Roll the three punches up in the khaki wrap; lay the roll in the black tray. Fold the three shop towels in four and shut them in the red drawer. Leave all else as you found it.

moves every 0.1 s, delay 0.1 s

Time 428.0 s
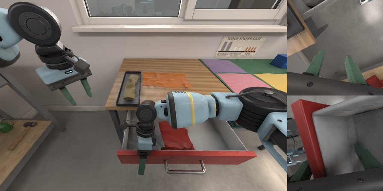C542 R498617277489586450494549587084e577551292 L447561311500600500435500424045e384514267 E500542

R494501500500500501500
R493501500
R492501500499500501500e493499501
R492501500
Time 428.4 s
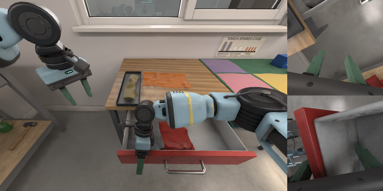C542 R495617277489586450494549587084e575551292 L447561311500600500435500424045e384514267 E500542

R493501500500500501500
R495501499
hold
hold
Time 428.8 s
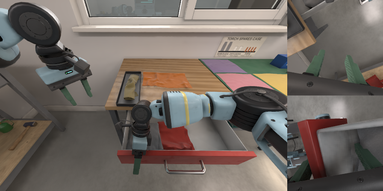C542 R493617277488586450493549587084e574551292 L447561311500600500435500424045e384514267 E500542

hold
R500499499
R500496498
R500493498
R500490498
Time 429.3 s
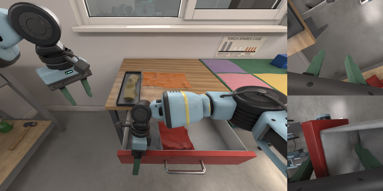C542 R493615276488586450494549587084e574550293 L447561311500600500435500424045e384514267 E500542

R502484499501500500500
R506480500
R511483500501500499500
R516489499501501499500
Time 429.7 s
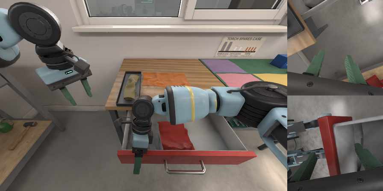C542 R495608276488587452494548587084e577546292 L447561311500600500435500424045e384514267 E500542

R519492499501500498500
R521494500501500497500
R519496500500500497500
R515497500500500498500
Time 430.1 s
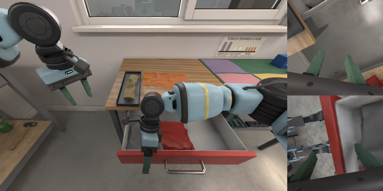C542 R504605276491588453496547588084e584543291 L447561311500600500435500424045e384514267 E500542

R508499500
R503500499
hold
hold
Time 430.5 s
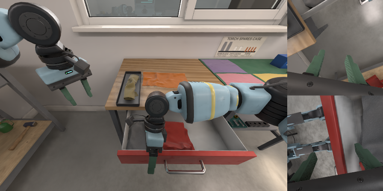C542 R506605276492588453496547588084e586543291 L447561311500600500435500424045e384514267 E500542

R499491501501499500500e499490500 L499500502500502500500
R499482502503499500497 L498500503500503500500
R499476502504498500500 L497500503500504500500
R500474502504498500500 L497500503500504500500
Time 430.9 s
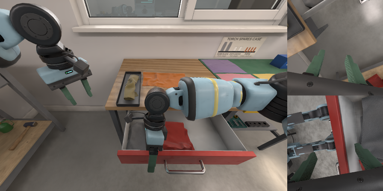C542 R506599277492590456495544590081e586538291 L446562312500600500432500426045e384515267 E500542

R500473503504497501500 L498500504500505500500
R499474504504497501500 L497500504500506500500
R499478504504497501500 L497500504500506500500
R498483505504496501496 L496500505500506500500
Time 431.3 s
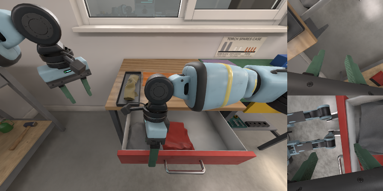C542 R506588278493592462490537592081e586531290 L445562314500600500426500432045e384516267 E500542

R498487507504494501500 L496500505500506500500
R498489509504493501500 L496500505500507500500
R497489511505491502500 L496500506500507500500
R496490513505490503495 L496500506500507500500
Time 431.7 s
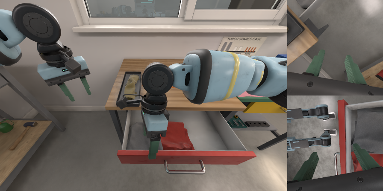C542 R505583282494594467480531593077e584528290 L443562316500600500420500440045e384516268 E500542

R495490516505489503500 L496501506500508500500
R495490519505487503497 L496501506500508500500
R495491521506485503500 L496500506500507500500
R494491521506485503497e491495501 L496499506500508500500
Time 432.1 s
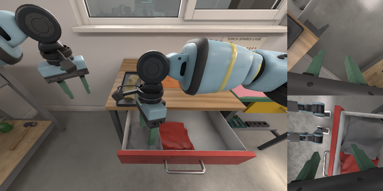C542 R503578290496596474460523589069e581526290 L442562319500600500414500450045e384517268 E500542

R493491522506484504500e490494501 L496500506500508500500e501498500
R493492523506483503496 L495500506500508501500
R493492524505483503500 L496500506500508501500
R493493525505482503497 L496501506500507500500
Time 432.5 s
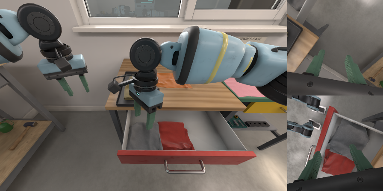C542 R499574302496598481436512576060e576525291 L440562322500600500407500462045e384517269 E500542

R493494526506482502500 L496500506500507500500
R493494526506482502497 L495500506500507500500
R492493525505482502500 L496500506500507500500
R492494525505482501497 L496500505500507500500
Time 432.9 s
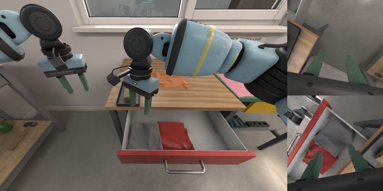C542 R496572311497599487419506558056e569525292 L438562324500600500404500471045e385518269 E500542

R493495525505482501500 L496500505500507500500
R494495523505482501500e485495499 L496500505500506500500
R494495522504483501500 L497500505500506500500
R494495521504485500495 L497500504500506500500
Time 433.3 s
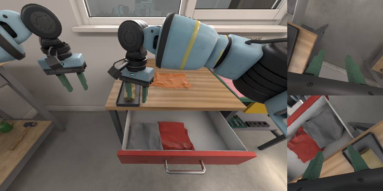C542 R493569322499600493406501535053e562523291 L436561326500600500402500481045e385518270 E500542

R494495520504486500500 L497500504500505500500
R494496519504487500500 L498500504500505500500
R495496517503488500500 L498500503500504500500
R496497514503490500500 L498500503500504500500
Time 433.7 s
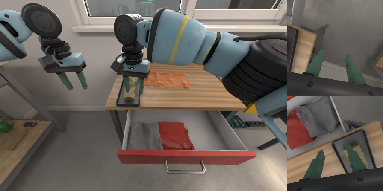C542 R491567330500600497401500516048e556523291 L435561328500600500401500488045e385519270 E500542

R497497511503492500500 L498500502500503500500
R498498509502493500497 L499500502500502500500
R498499505 L499500501
hold
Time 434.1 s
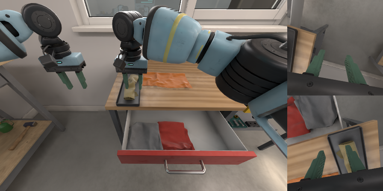C542 R490566334500600500400500506045e553523291 L435561329500600500400500492045e386519270 E500542

R500500500
hold
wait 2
B501499500
B503495500
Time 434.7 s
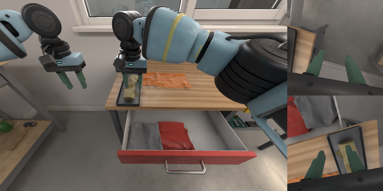C542 R490566334500600500400500506045e553523291 L435561329500600500400500492045e386519270 E500542

B507489500
B511483500
R502500501500500500500 B514479500
B517475500
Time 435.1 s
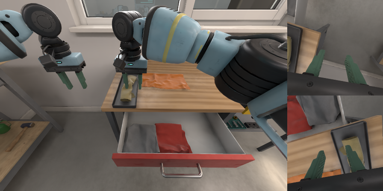C542 R490566334500600500400500506045e553523291 L435561329500600500400500492045e385519270 E500542

R500500500 B519471500
B521467500
B523465500
B524465500
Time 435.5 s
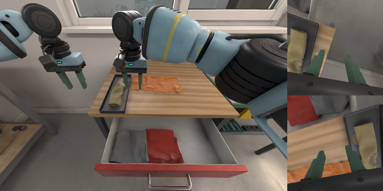C542 R490566334500600500400500506045e553523291 L435561329500600500400500492045e385519270 E500542

B524465500
B523465500
B522466500
B520468500
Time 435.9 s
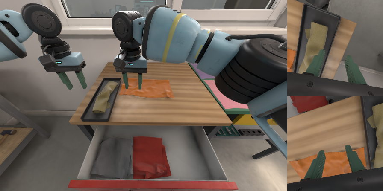C542 R490566334500600500400500506045e552523290 L435561329500600500400500492045e385519270 E500542

B518472500
B516476500
B514480500
B510485500
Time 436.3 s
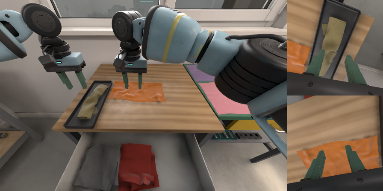C542 R490566333500600500400500506045e552523290 L435561329500600500400500492045e384519270 E500542

B506491500
B502496500
hold
hold
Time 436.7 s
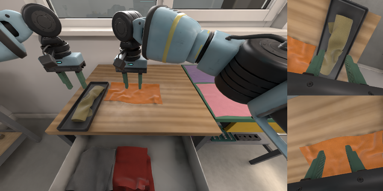C542 R490566334500600500400500506045e553523291 L435561329500600500400500492045e385519270 E500542

hold
hold
R499507503
R498514506
R497520509500499500500
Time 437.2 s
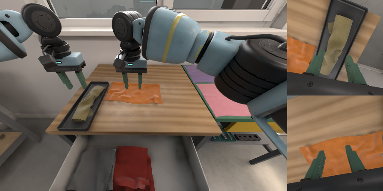C542 R489568334500600500400500506045e552525291 L435561329500600500400500492045e385519270 E500542

R496522510
R496524510
R496524510
R497523509500499500500
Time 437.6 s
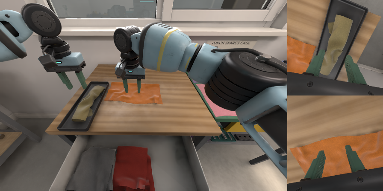C542 R488578339500600500400500505045e548531291 L435561329500600500400500492045e385519270 E500542

R497521506
R498518504
R499516502
R499512502
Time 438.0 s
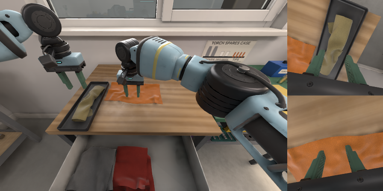C542 R487588341500600499400500504045e545535291 L435561329500600500400500492045e385519270 E500542

R499510501
R500506500
hold
hold
